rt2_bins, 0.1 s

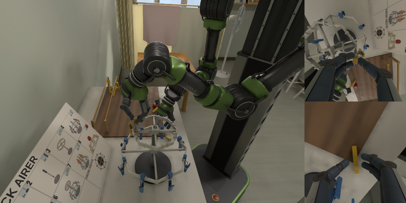R 407 -174 48, 0 -1 -100, -100 9 0, 28, tips 0 -23 145, 12 22 147, -12 22 146. L 611 -122 260, 1 2 -100, 54 -84 -2, 6, tips 0 13 145, 12 -10 147, -12 -10 146. Base. Camera 869 262 662, -53 -61 -58, -77 64 3

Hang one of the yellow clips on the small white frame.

0 128 128 124 128 128 128 198 128 128 128 128 128 128 128 128 128 128 128 125 128 128 128 255 128 128 128 128 128 128 128 128 128 128 128 128
